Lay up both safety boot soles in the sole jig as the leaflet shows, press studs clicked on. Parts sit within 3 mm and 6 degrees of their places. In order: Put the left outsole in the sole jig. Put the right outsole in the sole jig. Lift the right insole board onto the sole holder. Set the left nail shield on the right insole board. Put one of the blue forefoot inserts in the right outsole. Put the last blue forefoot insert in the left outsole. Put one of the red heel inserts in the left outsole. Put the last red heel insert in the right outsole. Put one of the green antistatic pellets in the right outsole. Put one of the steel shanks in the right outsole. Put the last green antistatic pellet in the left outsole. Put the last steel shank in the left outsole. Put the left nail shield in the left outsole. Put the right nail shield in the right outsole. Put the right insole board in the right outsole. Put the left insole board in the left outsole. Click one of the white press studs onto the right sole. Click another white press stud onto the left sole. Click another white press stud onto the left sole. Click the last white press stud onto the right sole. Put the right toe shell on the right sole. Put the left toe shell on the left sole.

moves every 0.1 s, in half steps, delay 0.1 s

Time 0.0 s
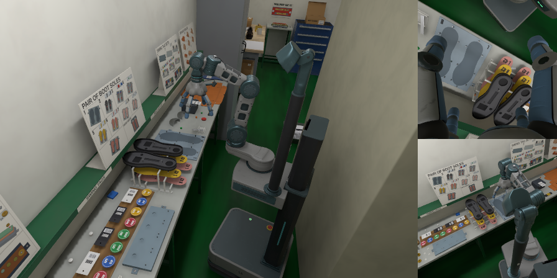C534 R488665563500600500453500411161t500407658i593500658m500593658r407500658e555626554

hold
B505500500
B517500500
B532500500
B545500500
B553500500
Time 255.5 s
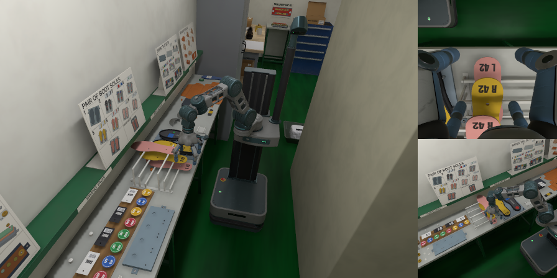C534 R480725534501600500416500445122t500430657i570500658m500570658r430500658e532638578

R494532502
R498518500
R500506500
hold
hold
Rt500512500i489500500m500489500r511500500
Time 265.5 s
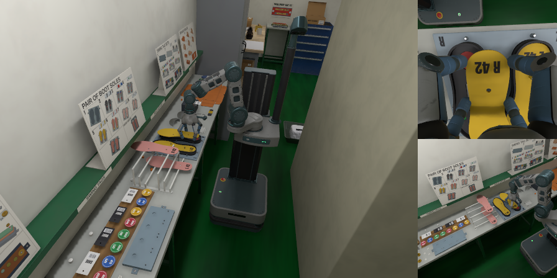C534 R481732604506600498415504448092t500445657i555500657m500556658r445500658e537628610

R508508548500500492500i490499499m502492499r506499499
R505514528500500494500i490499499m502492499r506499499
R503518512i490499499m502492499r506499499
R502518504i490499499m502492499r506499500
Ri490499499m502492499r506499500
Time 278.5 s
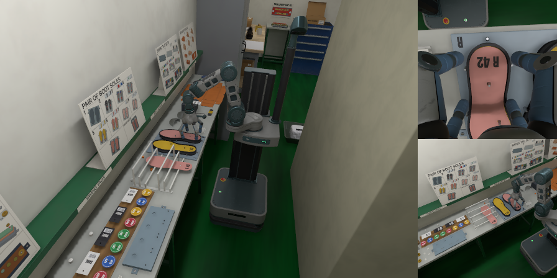C534 R482736611510600498415507449110t500436658i564500658m500564658r436500657e533628613

R503458480
R504462462500498500500
R505470434500498502500i501500500r499500500
R507476408500498504500
R510480389500498504500
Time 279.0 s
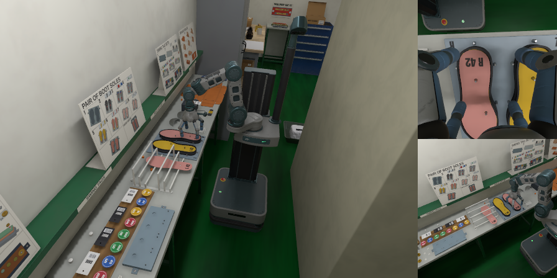C534 R483727598508600499415506448121t500429658i570500658m500570658r429500657e540627608

R510486381500498504500
R510492377500498504500
R512498375500498504500
R512504377500498504500
R512508377498498504500
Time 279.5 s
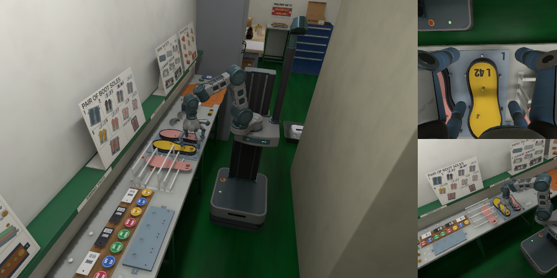C534 R485726567505600500416504446121t500429658i570500658m500570658r429500657e541629595

R510516379498498504500
R510524381498496506500
R511532393
R509534407498498504500
R505526436
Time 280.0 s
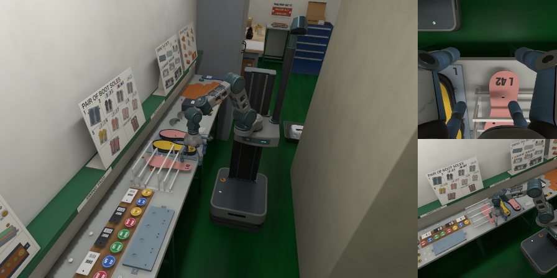C534 R488732538501600500417501445121t500429658i570500658m500570658r429500657e537636579

R502518460
R501508482498500502500
hold
hold
hold
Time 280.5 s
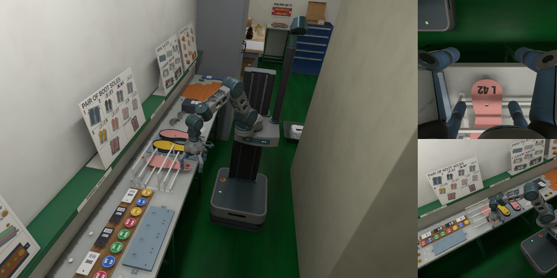C534 R488734532500600500417500445121t500429658i570500658m500570658r429500657e536637576

hold
hold
R494516502
R490532503
R490538503
R494532502
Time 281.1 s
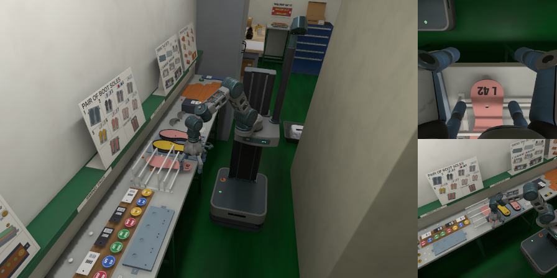C534 R487739533500600500417500445121t500429658i570500658m500570658r429500657e534639575

R498518502
hold
hold
hold
Rt500511500i488500500m500489500r512500500
hold
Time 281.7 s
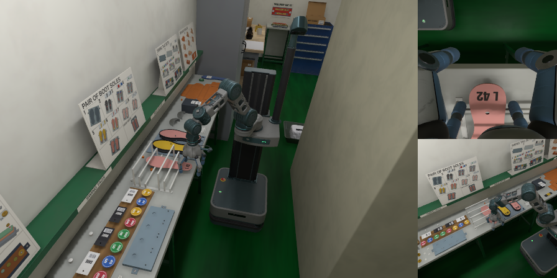C534 R486742533500600499417500445121t500430658i570500658m500570658r430500657e533640574

Rt500501500i499500500m500499500r502500500
Rt500503500i494500500m500494500r507500500
Rt500504500i493500500m500492500r508500500
Rm500491499
Rt500505499i493500499m500492499r508500499
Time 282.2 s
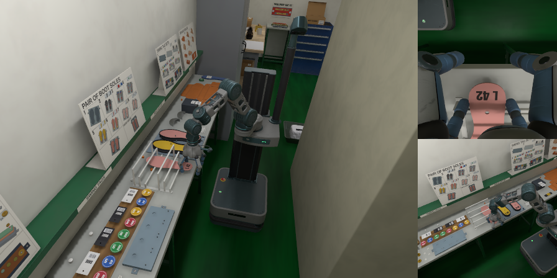C534 R486742533500600499417500445101t500440658i558500658m500560658r440500658e533640574

Rt500501500i502500500m500498500r502500500
Rt500499500m500498500
hold
Rr503500500
Rm500496500r504500500
R510500497m500496499
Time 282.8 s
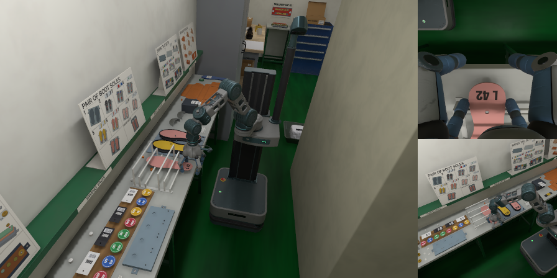C534 R486742533500600499417500445100t500442658i558500658m500561658r439500658e533640574

R526500495m500495499r505500500
R542500492
R552500491
R552498489m500495500r506500500
R544498492
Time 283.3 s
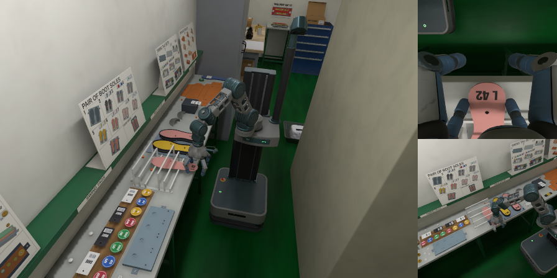C534 R496742531500600499417500445100t500442658i558500658m500560657r439500658e540637574

R528500495m500494500
Rr507500499
R502500500
Rm500493500r507500499
hold
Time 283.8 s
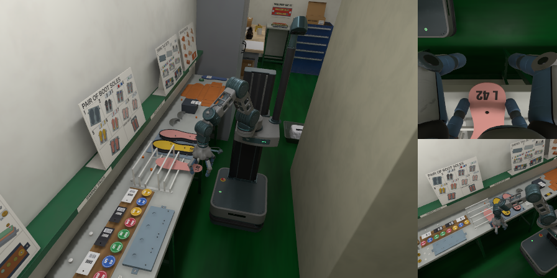C534 R500742530500600499417500445100t500441658i558500658m500560657r440500657e542636573

Rr507500500
Rt500494500i507500500m500499500r501500500
Rt500491500i509500500m500503501r497500501
Rm500504501r495500501
Rm500504501r495500501
Rm500504500r496500500
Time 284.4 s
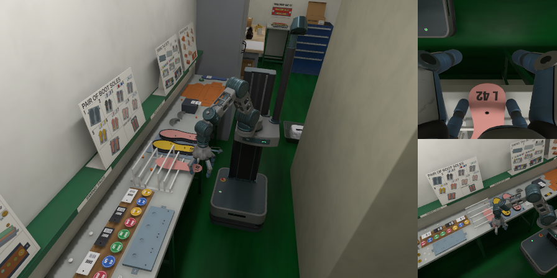C534 R500742530500600499417500445114t500433658i567500658m500565658r435500658e542636573

Rm500503499r497500499
R498500500
R484500503
R466500506r499500500
R450500509500498500500
R446502509500496500500
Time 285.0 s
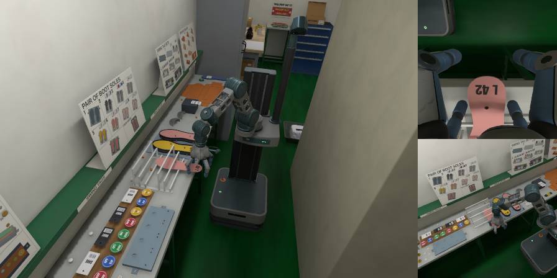C534 R494742531500600499417500444115t500433658i567500658m500567657r433500657e538638574

R452502508500494500500
R462502506
R478500503
hold
hold
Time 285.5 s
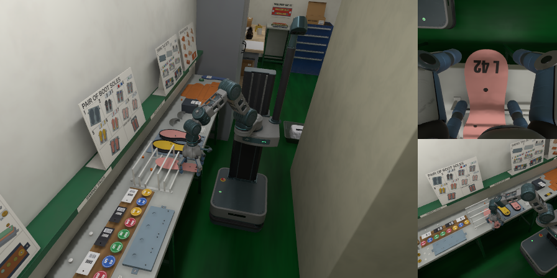C534 R486742533501600500418500442116t500433658i567500658m500567657r432500657e532640574

hold
Rt500512500i489500500m500488500r512500500
hold
Rt500512500i489500500m500488500r512500500
R500500500500498500500t500511500i489500500m500488500r512500500
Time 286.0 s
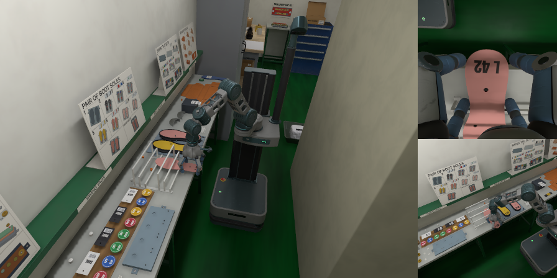C534 R486742533500600499418500442094t500444658i558500658m500557657r443500658e533640574

Rt500501500i498500500m500498500r502500500
Rt500503499i493500499m500493499r506500499
Rt500505499i490500499m500491499r509500499
hold
Ri491500499
Rm500492499
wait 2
R508486498
R520476497
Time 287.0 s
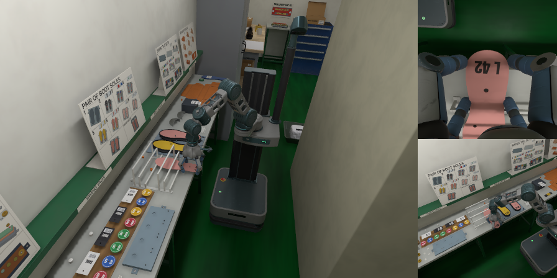C534 R486742533500600500419500441091t500445657i556500658m500555657r444500658e533640574

R542478492
R562488489
R581496484
R593498481
R599498481502500500500
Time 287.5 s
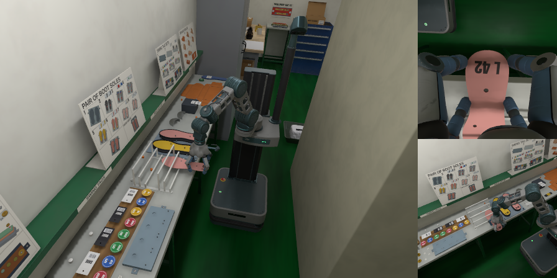C534 R501738530500600499419500441091t500445657i556500658m500555657r444500658e545635574

R597496481
R585490484
R566478489
R538454494
R516432499
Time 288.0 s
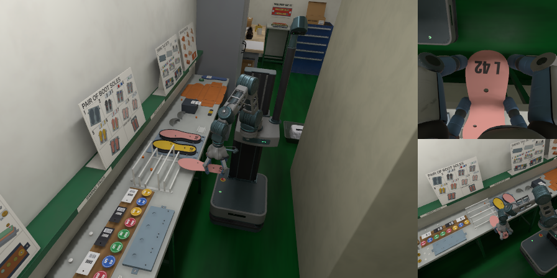C534 R522735526500600500419500442091t500445657i556500658m500555657r444500658e558631576

R500414506
R489410517
R472426539
R455450562
R442474581
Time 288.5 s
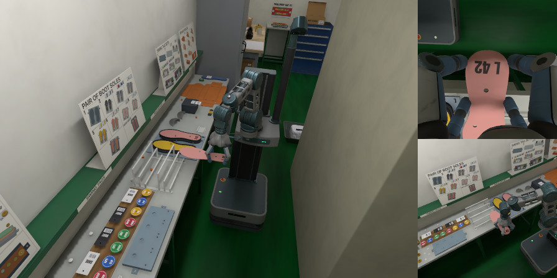C534 R519715531500600500419500441091t500445657i556500658m500555657r444500658e562627587

R439492591
R437500595
R435500595500500500500
R433500596
R435502595
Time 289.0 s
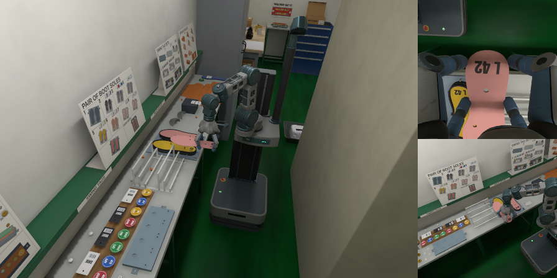C534 R503713555500600499419500441091t500445657i556500658m500555657r444500658e558626597

R437510595
R439522593
R439538591
R442550585
R448560577
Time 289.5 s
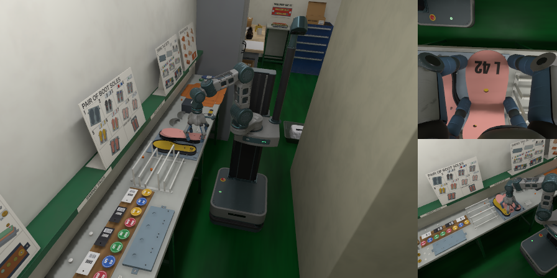C534 R487719579501600499419500441091t500445657i556500658m500555657r444500658e548627603

R455564566i491499499r509499499
R468552550i491499499r509499499
R480534531i491499499r509499499
R491516514i491499499r509499499
Ri491499499r509499499
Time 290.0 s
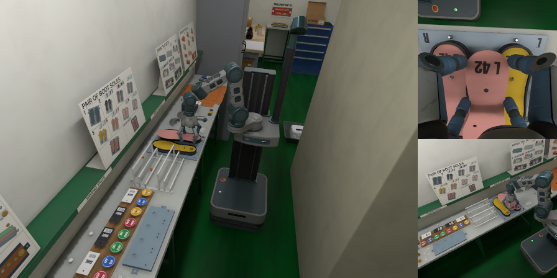C534 R478732593501600499419500441091t500445657i556500658m500555657r444500658e537628606

R500500500500500500500i491499499r509499499
Ri491498499r509498499
Ri491498499r509498499
R497498490i491498499r509498499
R495498474500498498500i491498499r509498499
R492500456498498494500i491498499r509498499
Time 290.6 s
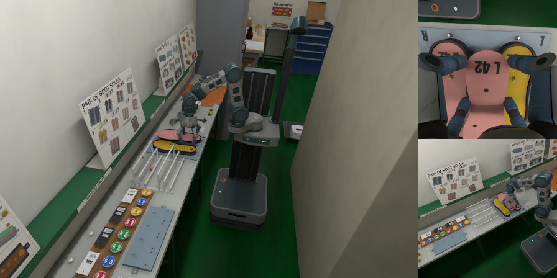C534 R478732591501600499419501441091t500445657i556500658m500555657r444500658e536628605

R489500442495498490500i491498499r509498499
R489502442495498490500i491498499r509498499
R490508452498498492500i491498499r509498499
R494514470498498496500i491498499r509498499
R497520486i491498499r509498499
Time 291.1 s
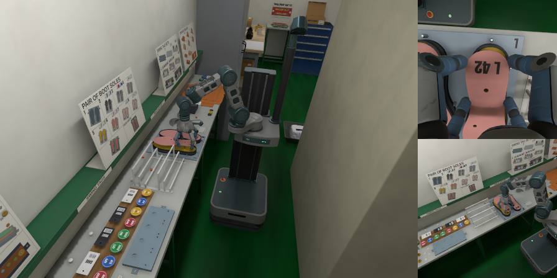C534 R475734578509600497420505440091t500445657i556500658m500555657r444500658e528632600

R500518496i491498499r509498499
Ri491498499r509498499
Ri491498499r509498499
Ri491498499r509498499
Ri491498499r508498499
Ri491498499r508498499
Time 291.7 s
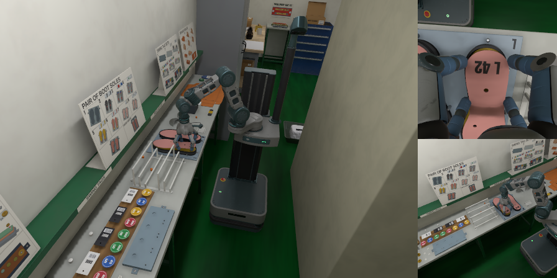C534 R475736578508600497421505439091t500445657i556500658m500555657r444500658e527632600

R500502502i491498499r509498499
R498506502i491498499m500493499r509498499
R498508502i491498499r509498499
R498506502i491498499r508498499
Ri491498499r508498499
R500502500i491498499r508498499
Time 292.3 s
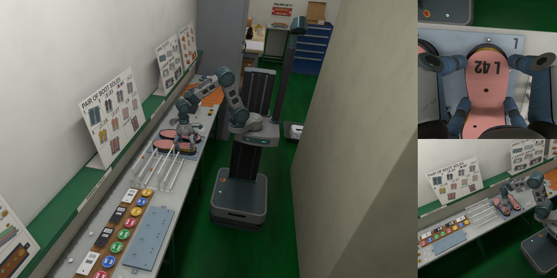C534 R475737578508600497421505439091t500445657i556500658m500555657r444500658e527633600

Ri491498499r508498499
R500500500i491498499r508498499
Ri491498499r508498499
Rt500503500i496499500m500496500r504499500
Rt500499500i501500500m500499500r500500501
Rt500498500i502500500m500502500r498500500
Rt500496500i504500500m500504500r496500500
Rt500493500i506500500m500507500r494500500
